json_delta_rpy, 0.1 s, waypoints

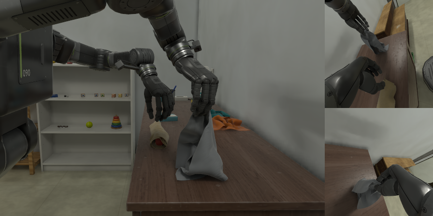R 507 -9 977, 0 0 -100, 70 -71 -1, 0, tips 15 42 125, 21 54 126, 3 50 125, -13 47 122, -28 49 109. L 388 196 917, 0 0 -100, -58 82 0, 24, tips 15 -27 124, 21 -66 125, 4 -66 125, -12 -67 121, -28 -69 109. Base. Camera 377 -670 1108, 4 98 -18, 100 -4 1

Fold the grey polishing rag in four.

{"right": {"position": {"x": 30.0, "y": -1.2, "z": -40.0}, "rotation": {"roll": -0.3, "pitch": -0.1, "yaw": 0.9}, "thumb": {"thumb_x": 2.1, "thumb_y": 21.5, "thumb_z": -9.2}, "index": {"index_x": -1.6, "index_y": -15.0, "index_z": -5.1}, "middle": {"middle_x": 1.4, "middle_y": -4.9, "middle_z": -2.5}, "ring": {"ring_x": 0.0, "ring_y": -0.1, "ring_z": 0.0}, "little": {"little_x": 0.2, "little_y": 0.8, "little_z": 0.0}}, "left": {"position": {"x": 0.2, "y": 0.6, "z": 0.2}, "rotation": {"roll": -0.2, "pitch": 0.0, "yaw": 0.3}, "thumb": {"thumb_x": 0.2, "thumb_y": 0.0, "thumb_z": 0.1}, "index": {"index_x": 0.0, "index_y": 0.0, "index_z": -0.3}, "middle": {"middle_x": 0.0, "middle_y": -0.4, "middle_z": 0.2}, "ring": {"ring_x": 0.0, "ring_y": -0.8, "ring_z": 0.0}, "little": {"little_x": 0.1, "little_y": -0.4, "little_z": 0.0}}, "base": {"forward": 0.0, "left": 0.1, "turn_left": 0.0}}
